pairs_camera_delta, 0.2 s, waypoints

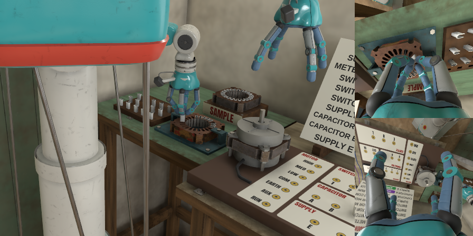R 218 -105 805, -6 92 40, -28 -40 87, 126, tips 0 -73 123, 72 0 123, 0 72 123, -72 0 123. L 16 -21 1214, -4 90 44, -98 -12 15, 13, tips 0 14 122, 8 0 121, 0 -13 122, -13 0 123. Base. Camera 534, 6 -92 -40

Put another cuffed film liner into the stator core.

R: position x=+0 y=+0 z=+0 rotation rx=+0.0 ry=+0.0 rz=-0.1 | L: position x=+0 y=-7 z=-2 rotation rx=-2.5 ry=-1.2 rz=+0.1 grip=-4 thumb thumb_x=+0 thumb_y=-3 thumb_z=+1 index index_x=-1 index_y=+0 index_z=+2 middle middle_x=+0 middle_y=+2 middle_z=+1 ring ring_x=+5 ring_y=+0 ring_z=+0 | base forward=+0 left=+0 turn_left=+0.0
